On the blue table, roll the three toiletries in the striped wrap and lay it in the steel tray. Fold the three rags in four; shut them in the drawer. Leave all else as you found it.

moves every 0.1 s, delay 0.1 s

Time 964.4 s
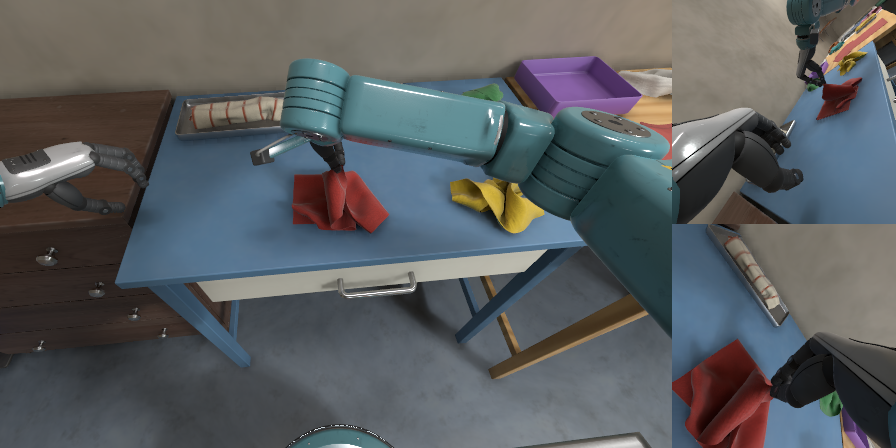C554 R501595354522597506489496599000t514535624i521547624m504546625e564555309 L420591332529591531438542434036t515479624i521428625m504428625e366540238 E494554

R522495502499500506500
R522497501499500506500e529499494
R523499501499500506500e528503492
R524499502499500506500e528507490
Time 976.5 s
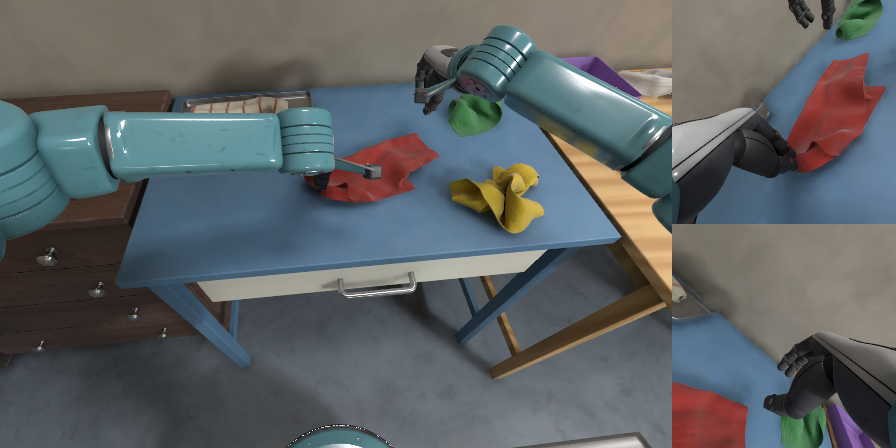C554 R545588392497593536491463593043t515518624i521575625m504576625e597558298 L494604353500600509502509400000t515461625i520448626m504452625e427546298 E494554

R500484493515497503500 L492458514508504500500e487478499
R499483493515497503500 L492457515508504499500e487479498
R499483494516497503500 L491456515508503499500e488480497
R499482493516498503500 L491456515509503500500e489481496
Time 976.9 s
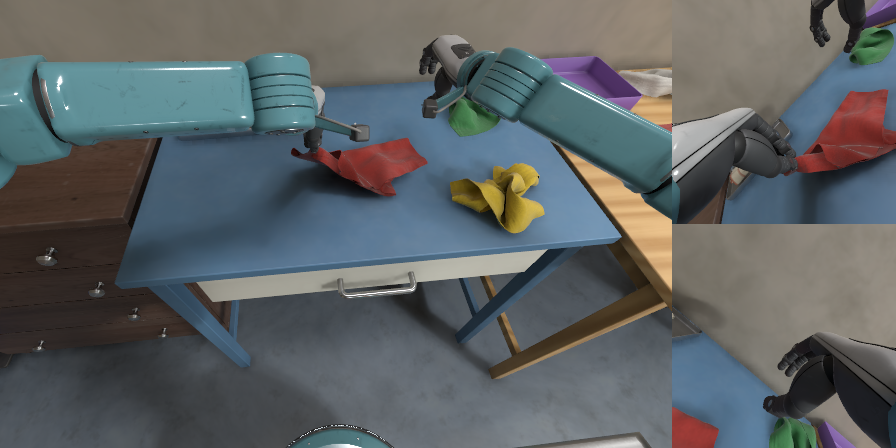C554 R544580389492582556490443582044t515517624i521576625m504576625e603561292 L491586359501598520497520402000t515461625i520448626m504452625e422536297 E494554

R499484493516498503500 L492457515509504500500e490482496
R499483494516497502500 L492457515508504499500e489481495
R499484494516497502500 L491457515508503499500
R499483494516497503500 L491456515509503499500
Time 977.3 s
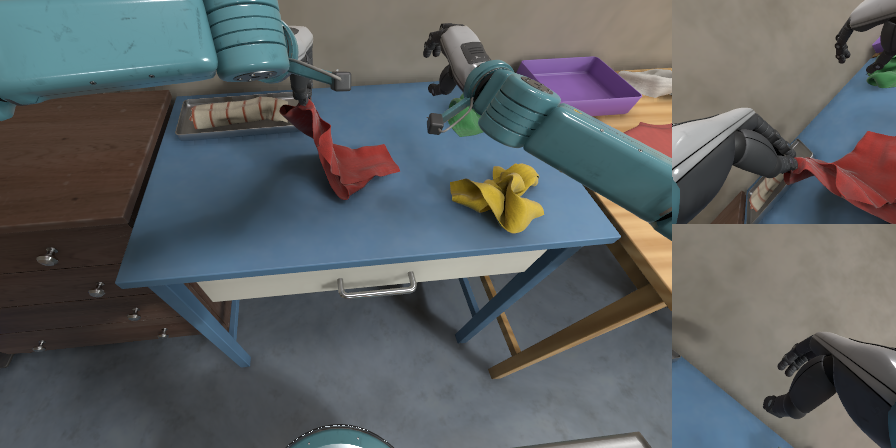C554 R543572387487567573489425566044t515517624i521576625m504576625e606566287 L487568366504595532492532406000t515461625i520448626m504453625e417528296 E494554

R499484494515497503500 L492457515509503500500
R498484494516497503500e498515491 L491457516508503500500
R495485495516498503500 L492457516508503499500
R492486496516498503500 L494457516509503499500e497484495
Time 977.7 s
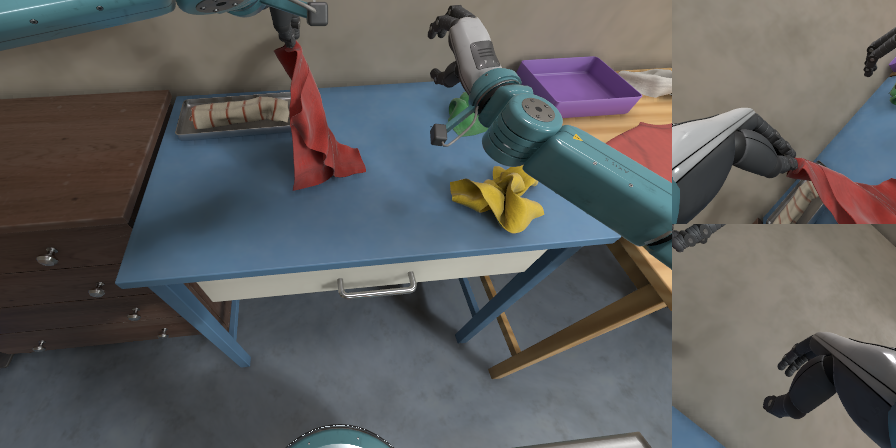C554 R543564385481547586490412546044t515517624i521576625m504576625e607572283 L483549373506590543488543411000t515461625i520448626m504453625e414522294 E494554

R488487498515498504500 L496457516509503499500
R485488500515497505500 L497457517509503498500
R483489500516497505500 L497457517509502498500
R484490500516498504500 L497457517509502498500
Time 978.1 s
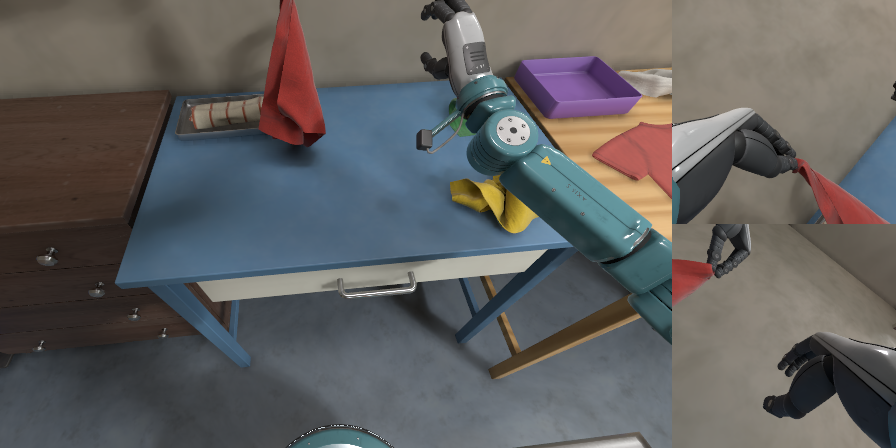C554 R537557385475526593495403525044t515517624i521576625m504576625e599582281 L482530381510584554486555418000t515461625i520448626m504453625e414516292 E494554

R484490500515498504500e481512499 L498457517509502498500e508487499
R483490500515498504500e482502509 L498457517509503498500e510487499
R482489500516498505500e490499506 L498458517509503498500e512489500
R481489500516497505500e486492516 L498458518509502498500e514490501
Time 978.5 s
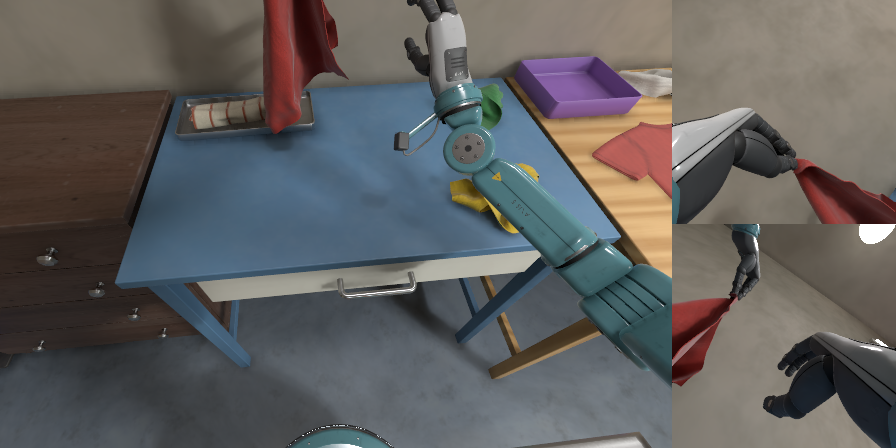C554 R530553385471503596500400504044t515517624i521576625m504576625e588589282 L481511388514576564484565426000t515461625i520448626m504453625e418511292 E494554

R482489501516497505500 L497457518509502498500e517489501
R483489501515497504500 L498458516509502498500
R486491500512498503500 L498467513508502499500
R490493500508498502500 L499476510506501499500
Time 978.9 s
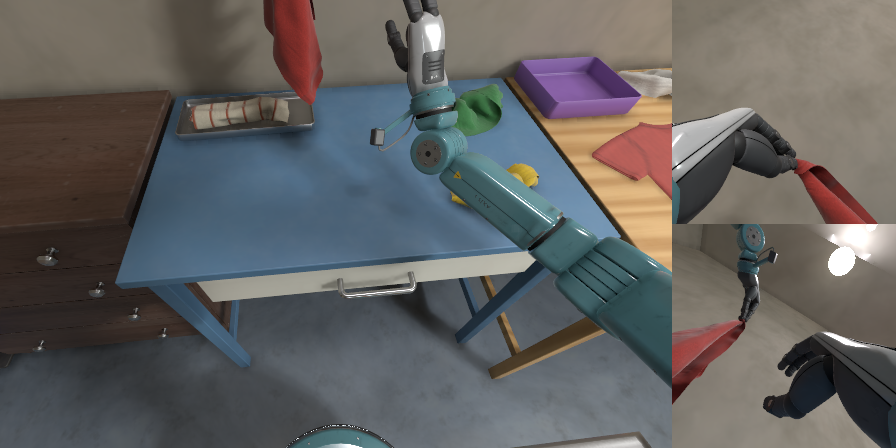C554 R522547385468480593507402481044t515517624i521576625m504576625e582585289 L480494396518567572484574435000t515461625i520448626m504453625e425507292 E494554

R495496500504499501500 L499487506
R498499500 L500495502
hold
R500500500500500500500
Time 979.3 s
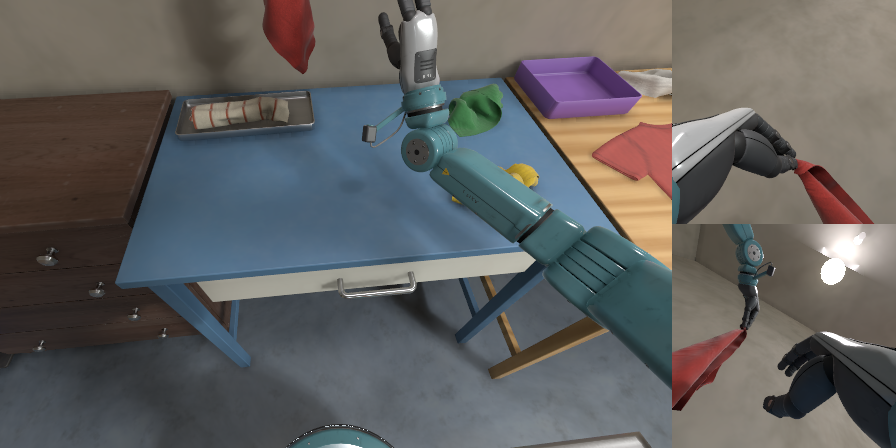C554 R520546385467474591509403476044t515517624i521576625m504576625e578583292 L480489398519564574484577438000t515461625i520448626m504453625e429506292 E494554

hold
hold
hold
hold
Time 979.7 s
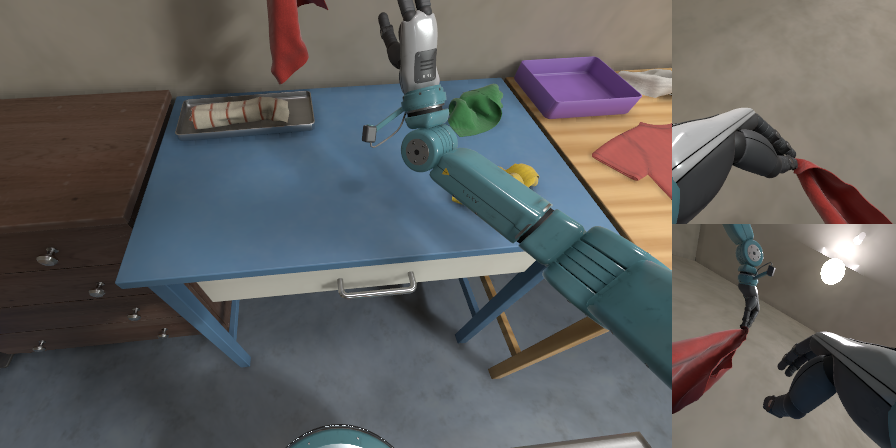C554 R520546385467474591509403476044t515517624i521576625m504576625e578583292 L480489398519564574484577438000t515461625i520448626m504453625e429506292 E494554

E501498
E503482
E507453
E511420
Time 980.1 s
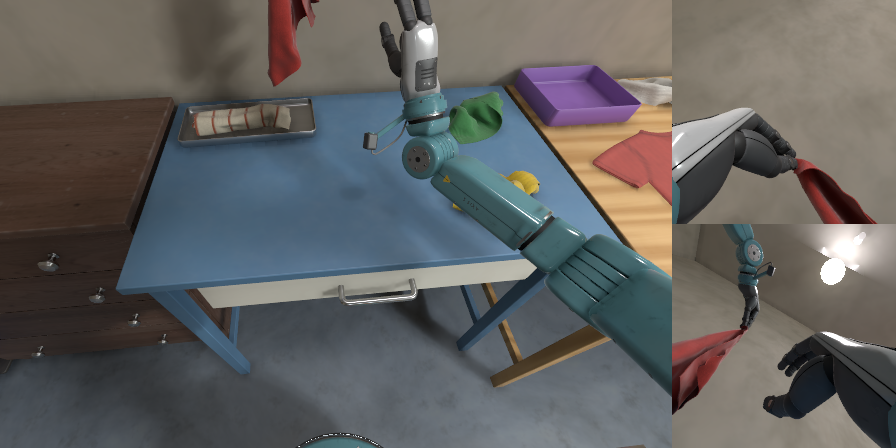C552 R521546384468474591509403476044t515517624i521576625m504576625e579584290 L482489398520564574484577438000t515461625i520448626m504453625e429506292 E495552

E515394
E516384
E515393
E512419
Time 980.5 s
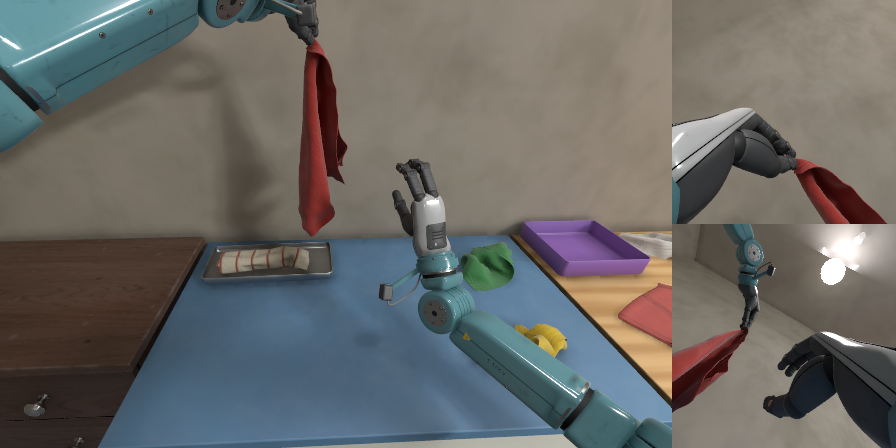C527 R531555378474474593507403475044t515517624i521576625m504576625e582593281 L492498394524564573480577439000t515461625i520448626m504453625e433515292 E498527

hold
hold
hold
hold
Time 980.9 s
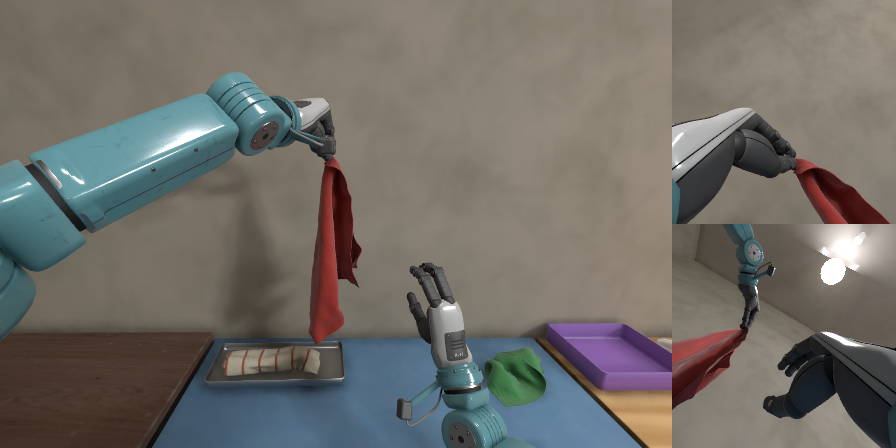C514 R536560376477474594506403475044t515517624i521576625m504576625e584598277 L497503393527564572478577440000t515461625i520448626m504453625e435520294 E500515

hold
hold
hold
hold
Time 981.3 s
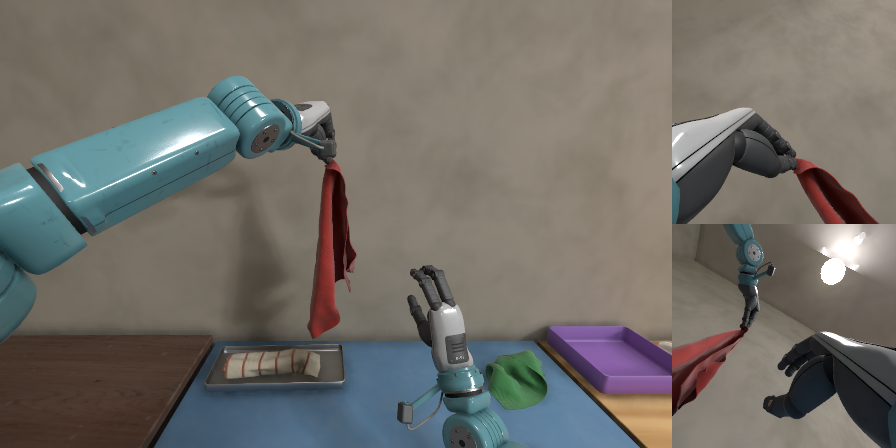C514 R536560376477474594506403475044t515517624i521576625m504576625e584598277 L498503393527564572478577440000t515461625i520448626m504453625e435520294 E500514

hold
hold
hold
hold
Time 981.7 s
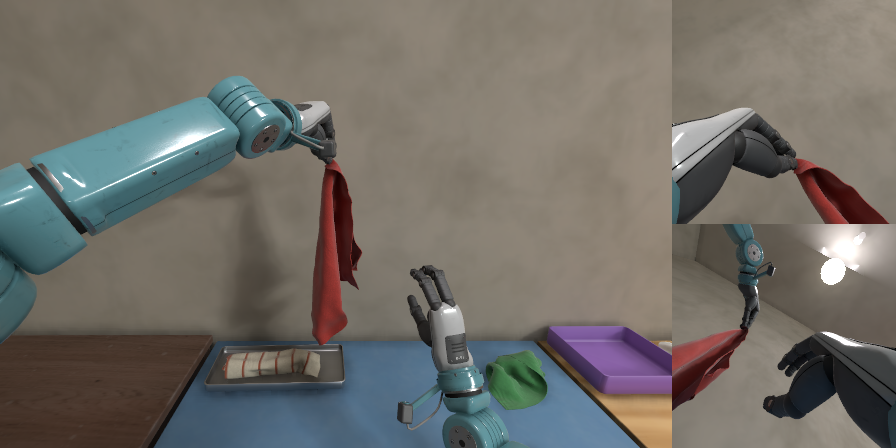C514 R536560376477474594506403475044t515517624i521576625m504576625e584598277 L498503393527564572478577440000t515461625i520448626m504453625e435520294 E500514

hold
hold
hold
hold
